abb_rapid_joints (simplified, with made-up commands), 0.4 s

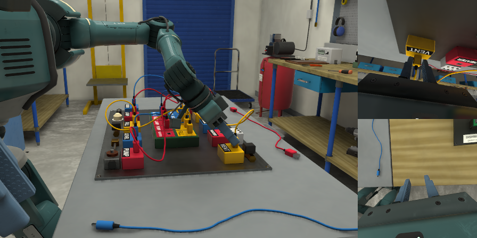R joints 145 109 -117 129 -86 96 0, 330 -401 203, 38 17 -91, 42 -91 0, 36. L joints 92 40 -109 113 -138 76 -80, 527 178 64, 62 17 -76, -25 97 1, 25. Torso joints 399. Base. Camera 486 -612 336, -11 95 -27, 99 12 0
T_ROB_R: MoveAbsJ [145.1,109.5,-116.7,128.9,-86.2,95.6,0.0], v10, fine, tool0;
T_ROB_R: g_MoveTo 36.0;
T_ROB_L: MoveAbsJ [91.7,39.8,-109.5,113.2,-137.8,76.2,-80.1], v10, fine, tool0;
T_ROB_L: g_MoveTo 25.0;
Set_torso [399.0];
Set_base [0.0,0.0,0.0];

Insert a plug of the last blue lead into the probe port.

T_ROB_R: MoveAbsJ [145.1,109.5,-116.8,128.9,-86.2,95.6,0.0], v10, fine, tool0;
T_ROB_L: MoveAbsJ [95.3,40.4,-107.1,114.4,-132.5,78.7,-82.6], v100, fine, tool0;
